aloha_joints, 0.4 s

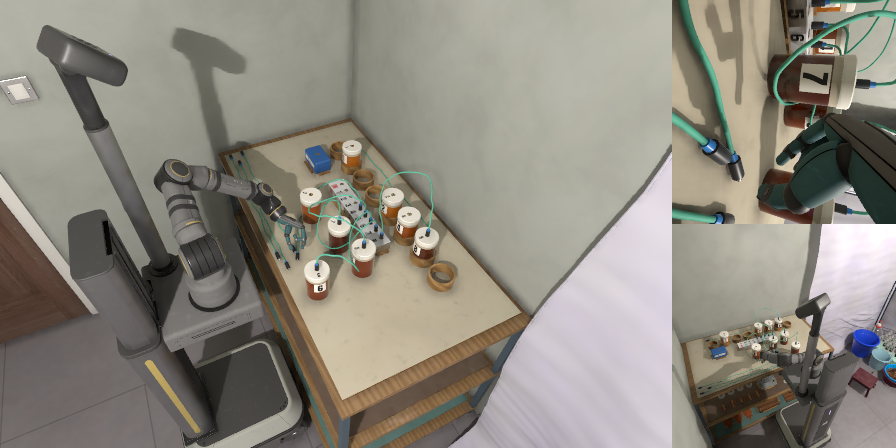R joints -98 67 -57 111 1 51 59, 362 116 63, -24 -66 -71, 91 -40 6, 14, tips 13 20 105, 13 58 105, 5 37 62. Torso joints 566. Base. Camera 72 -795 1187, 30 62 -73, 90 -43 0
[-1.710, 1.169, -0.994, 1.946, 0.011, 0.887, 1.032, 0.18, 0.013, 0.020, 0.105, 0.013, 0.058, 0.105, 0.005, 0.037, 0.062, 0.566, 0.000, 0.000, 0.000]

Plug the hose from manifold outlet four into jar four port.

[-1.691, 1.201, -0.964, 1.929, 0.027, 0.866, 1.051, 0.18, 0.013, 0.021, 0.105, 0.013, 0.058, 0.105, 0.005, 0.037, 0.062, 0.566, 0.000, 0.000, 0.000]
